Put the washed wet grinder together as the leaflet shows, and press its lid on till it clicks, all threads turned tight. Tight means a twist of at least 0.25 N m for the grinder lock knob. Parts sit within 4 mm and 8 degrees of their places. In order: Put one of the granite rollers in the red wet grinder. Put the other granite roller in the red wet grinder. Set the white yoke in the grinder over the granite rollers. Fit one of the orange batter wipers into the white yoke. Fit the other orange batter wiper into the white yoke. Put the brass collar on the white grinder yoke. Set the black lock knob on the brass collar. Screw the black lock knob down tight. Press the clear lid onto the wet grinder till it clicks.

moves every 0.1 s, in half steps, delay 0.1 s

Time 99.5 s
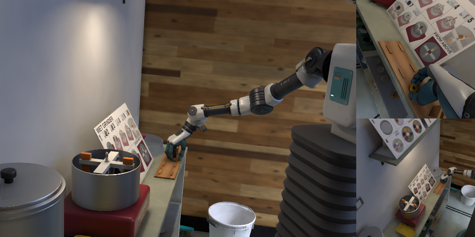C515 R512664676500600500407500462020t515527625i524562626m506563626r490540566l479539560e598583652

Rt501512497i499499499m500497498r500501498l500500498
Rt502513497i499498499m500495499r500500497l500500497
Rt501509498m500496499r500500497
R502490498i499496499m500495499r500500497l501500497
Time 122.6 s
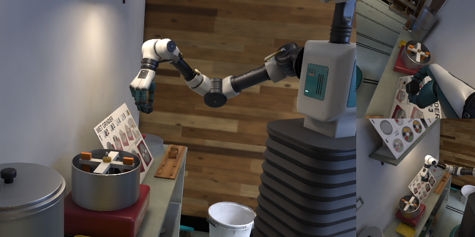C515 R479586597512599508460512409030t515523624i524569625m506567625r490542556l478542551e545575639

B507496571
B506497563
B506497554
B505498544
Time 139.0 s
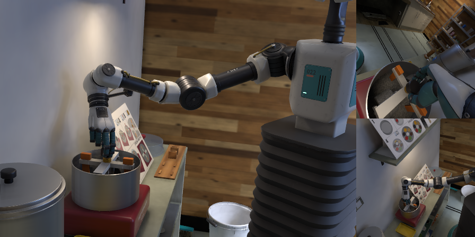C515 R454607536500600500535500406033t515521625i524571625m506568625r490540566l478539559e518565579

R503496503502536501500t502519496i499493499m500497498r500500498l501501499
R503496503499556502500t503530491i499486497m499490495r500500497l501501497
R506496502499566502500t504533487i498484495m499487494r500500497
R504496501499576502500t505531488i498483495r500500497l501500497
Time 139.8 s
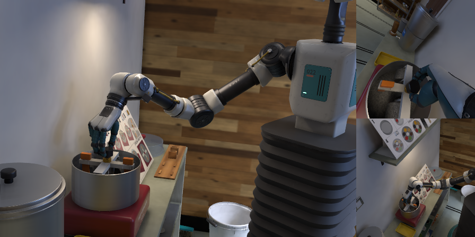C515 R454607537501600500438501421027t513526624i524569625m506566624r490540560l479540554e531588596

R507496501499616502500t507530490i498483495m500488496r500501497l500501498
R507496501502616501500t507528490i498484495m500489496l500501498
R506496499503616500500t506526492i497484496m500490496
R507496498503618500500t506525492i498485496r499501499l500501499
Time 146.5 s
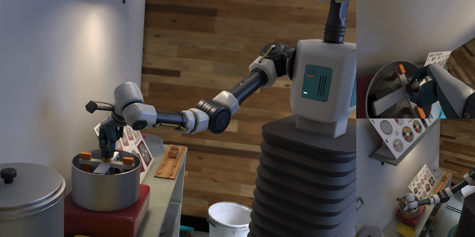C515 R456608537500600500460500592028t514525624i524569625m506566624r490543556l478541551e535574553

hold
Rt505520494i498488496m500492497
Rt504519495i498488497m500493498
Rt504523493i497486496m500491497
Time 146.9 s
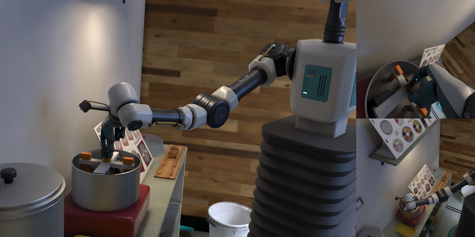C515 R456608537500600500466500594029t516524624i524570625m506566624r490543556l478541551e534572552

Rt504528491i497484496m499489496
R503494500t503525492i498485496m499490496
R501492498t503523493m500491496
Rt503524492m500490496
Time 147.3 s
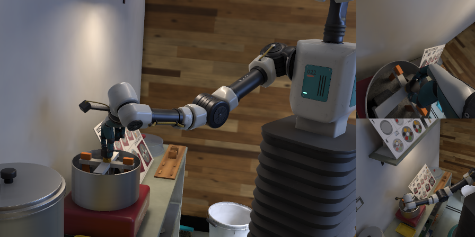C515 R456608537500600501465500594028t516525624i524570625m506566625r490543556l478541551e534572552

R500492500499500502500t503523493m500491496
Rt503526492i498484495m500490496
Rt504529490i498482495m500488495
Rt502515496i499491498m500494498
Rt500499500i500501500m499500500
R500494500500494500500t500498500i500502500m500502500
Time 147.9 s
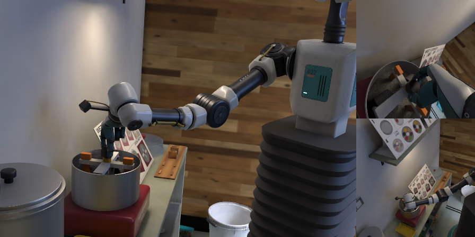C515 R456608537500600500466500594029t516525624i524570625m506566625r490543556l478541551e534572552

R503494500500490500500t500496500i500504500m500504500
R503496503500470500500t500493500i500507500m501509500r500499502l500499502
R502496501500440500500i500505500m501509500r500497503l500499504
R502498504500418500500t500497500i500502500m500505500r500498506l500499503
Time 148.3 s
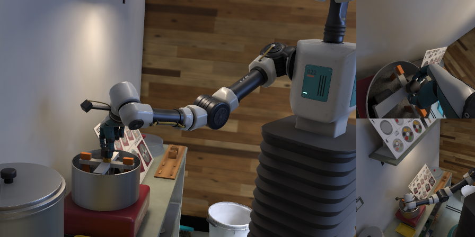C515 R456607537500600500452500588042t515518624i524576625m506574625r490542557l478541552e537579555

R502496504499402502500m500501500r500499504l501499505
R500498503499392502500
R499498502500386500500r500500502l501499504
R498496499500384500500r500500502l500500502
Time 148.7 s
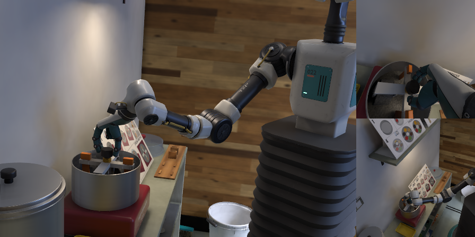C515 R455607537500600500410500544045t515517624i524577625m506577625r490540562l479540557e541590567

R500494497500382500500r500500502
R500496497500382500500r500500502
R501496498498384499500r500500502
R501496498498384499500
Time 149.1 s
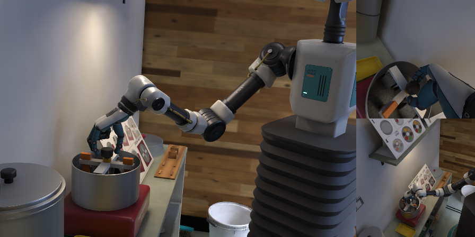C515 R454607537500600501407500462045t515517624i524577625m506577625r490540565l478539559e537593586

R500496497498390499500
R500494497497394497500
R503494497497402497500
R501494498498408499500
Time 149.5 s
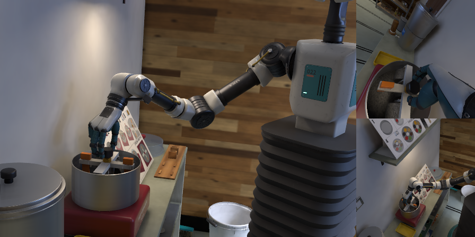C515 R454608536500600501470501405045t515517624i524577625m506577625r490540566l478539559e526581594

R503496497498412499500
R505496497498424499500
R504494498498440499500
R506494499500464500500
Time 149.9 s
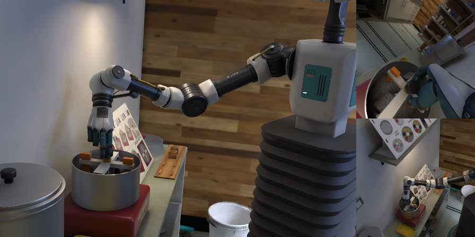C515 R454608536500600500527500404045t515517624i524577625m506577625r490540566l478539559e519566580

hold
hold
R506496502500500500500
R504496501
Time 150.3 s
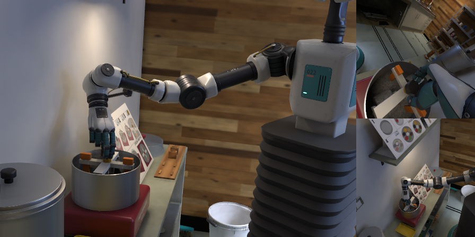C515 R454607536500600500538500407045t515517624i524577625m506577625r490540566l478539559e518563578

hold
hold
hold
hold
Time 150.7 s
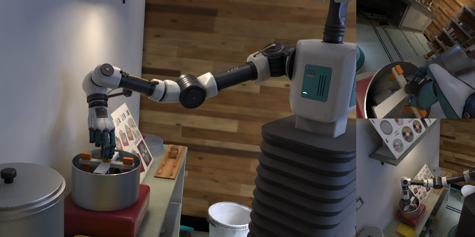C515 R454607536500600500538500407045t515517624i524577625m506577625r490540566l478539559e518563578

R506496502
R507496504
hold
hold
hold
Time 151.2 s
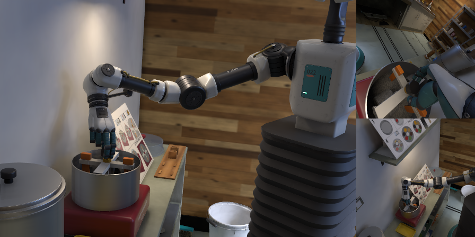C515 R454608536500600500538500407045t515517624i524577625m506577625r490540566l478539559e518564578

Rt500511500i500489500m500490500
Rt500505500i499498500m500498500
R504496501500502500500t501515497i499493498m500494498r500501498l500500498
R506496499500504500500t502524493i499490497m500491496r500500497
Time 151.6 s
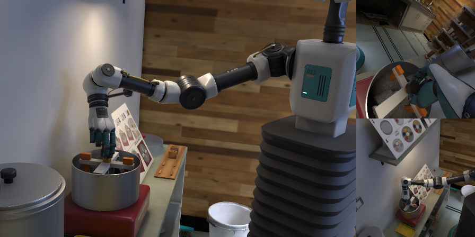C515 R454608536500600500537500407034t515523624i523571625m506571624r490540565l478540559e518564578

R506496499500508500500t503530490i499486497m500487496r500500497l501500497
R504494498500516500500t504529490i498486497r500500497
R504494498500536503500t504531489i498483496m499488497r500500497l501501498
R504496501500556503500t505532488m499488496r500500497l501501498
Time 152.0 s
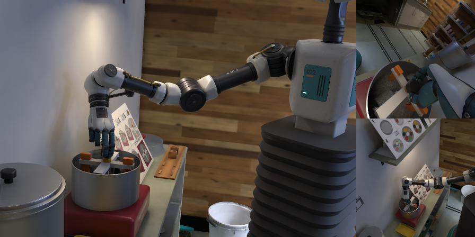C515 R454608536501600500529500404029t514525624i524570625m507568624r490540562l479540556e519566580

R504496501499566502500r500500497l500500498
R504496501498576499500t505532488l500500498
R504496501500590500500r500501497l500500498
R504496501500600500500
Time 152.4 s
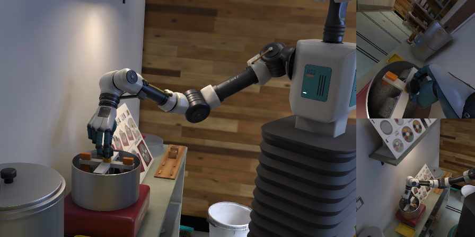C515 R454608537500600500471500404028t514525624i524569625m506567624r490540558l479540553e526582595

R504496501500606500500i497483495l500501498
R506496499500610500500
R506496499502614501500t506532488r499501499
R506496502502618501500
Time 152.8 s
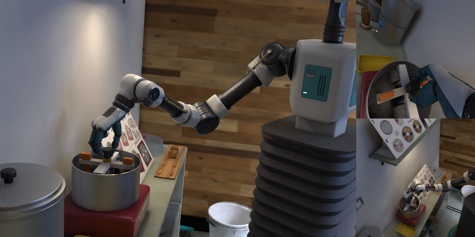C515 R455608537500600499412500452028t514525624i523569625m506567624r490541556l478541551e536592590

R506496502502616501500
R507496501503618500500
R506496499503618500500
R506496499503618500500
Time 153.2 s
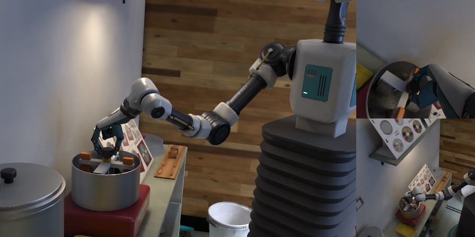C515 R455608537500600499406500533028t515525624i523569625m506567624r490542556l478541551e541592570

R506494499501612498500
R506494499501606498500
R506494499501586498500
R506494499503562500500
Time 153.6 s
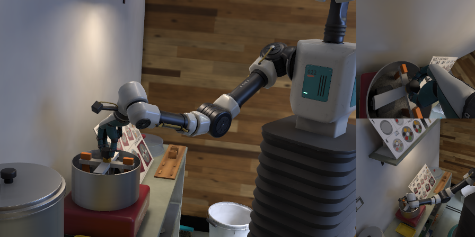C515 R456608537499600499452500587028t515525624i523570625m506567624r490542556l478541551e536578555

R506494502501534498500
R506494502501514498500
hold
R504494501500500500500
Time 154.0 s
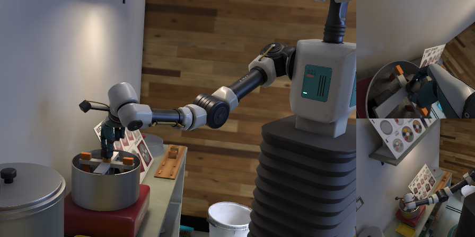C515 R456608537500600500466500594028t516525624i523570625m506567624r490542556l478541551e535572552

Rt502525492i499487496m500492497r500501500
Rt501509498i500495499m500497499
R503494503500498500500t500499500i500501500m500501500r500499500
R503496503500492500500t500497500i499503500m500503500r500499500
R503496503500482500500t500496500i499505500m500505500
R503496503500454500500t499493500i500507500m500509501r500500503l500500503
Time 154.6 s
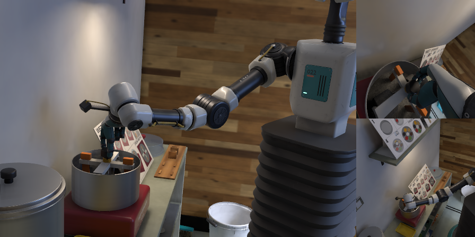C515 R456608537500600500464500593033t516522624i524572625m506568624r490541556l478541551e535573552

R502498501500426500500i500504500m500506501r500499504l500499503
R500498503500406500500t499497500r500499507l501498506
R500496503500392500500m500501500
R499496502500386500500r500500504l500500503
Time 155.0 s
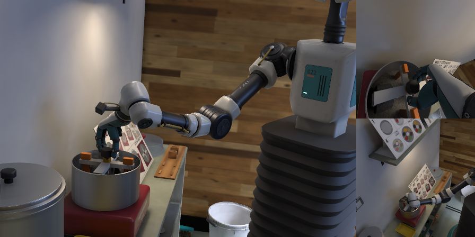C515 R455608537500600500420500560046t515516624i523577625m506576625r490540562l479539556e540589565

R500496500500382500500r500500502l500500502
R498496499499382502500r500500502
R500496497497384500500
R500496497498382499500l500500501
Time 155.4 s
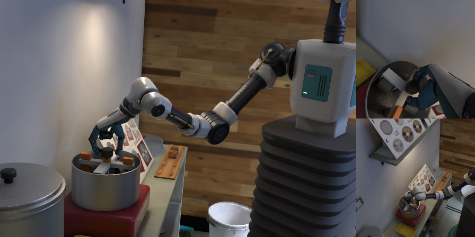C515 R455608537500600501402500480046t515516624i523577625m506576625r490540565l479539559e538594585

R501496498498384499500
R501496498498386499500
R501496496498392499500
R501494496498398499500
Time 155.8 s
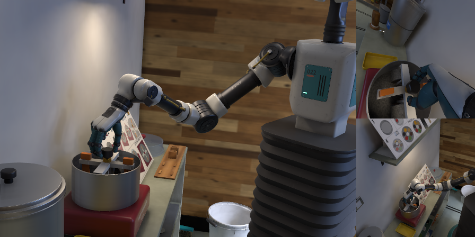C515 R454608537500600501448501415046t515516624i523577625m506576625r490540566l478539560e529585596

R503494497498408499500
R501494498498410499500
R504496498498418499500
R504494498498434499500
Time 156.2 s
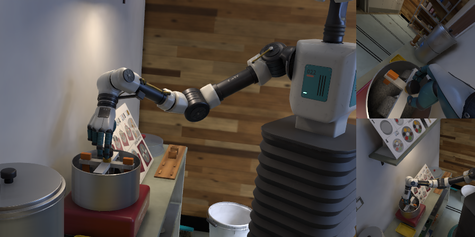C515 R454608536500600501504501400046t515516624i523577625m506576625r490540566l478539560e522576589

R507494498500454500500
R506494499500478500500
hold
hold
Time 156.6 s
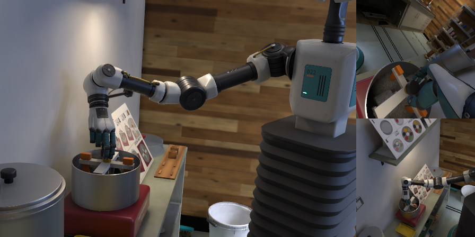C515 R454608536500600500538500407046t515516624i523577625m506576625r490540566l478539560e518564578

hold
Rt500512500i500488500m500489500
hold
Rt500504500i500499500m500499500
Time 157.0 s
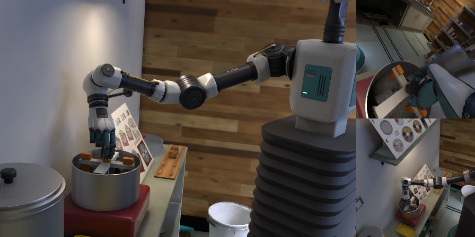C515 R454608536500600500537500407040t515519624i523574625m506574625r490540566l478539560e518564578

R506496499500504500500t501513497i499497499m500498499r500500498l501500498
R504496501500508500500t503525492i499490496m500492496r500500497
R504496501499516502500t504532489i499486496m500487495r500500497l501500497
R506494499499536502500i499485496r500500497
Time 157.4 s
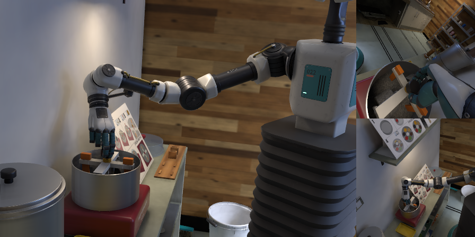C515 R454608536500600500534500406029t514525624i524570625m506567624r490540564l479539558e519567581

R506494499500556500500t504532488i498482495m500487495r500500497l501500498
R504494501500566500500r500500497l500500498
R504494501500576500500t506532488i497483495r500500497l500500498
R504494501500590500500l500500498
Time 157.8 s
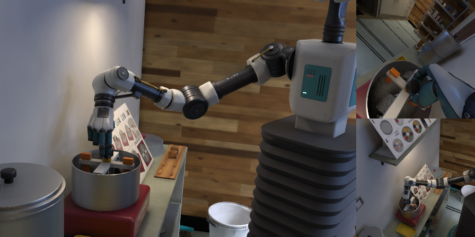C515 R454608537500600501496501400028t512526624i525569625m507567624r490540560l479539555e524579593

R506494502499600502500t507532488r500501497l500501498
R507494501499604502500
R506494499499608502500
R506494499500612500500t508531488r500501499l500501499
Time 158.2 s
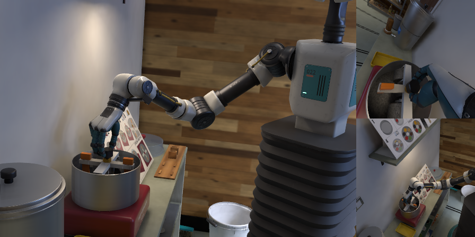C515 R454608537500600500431500427028t513526624i524570625m507567624r490541557l479540553e533590595

R506494499502614501500
R506494499502618501500
R506494499503620500500m499487495r499501499l500501499
R506494499503616500500
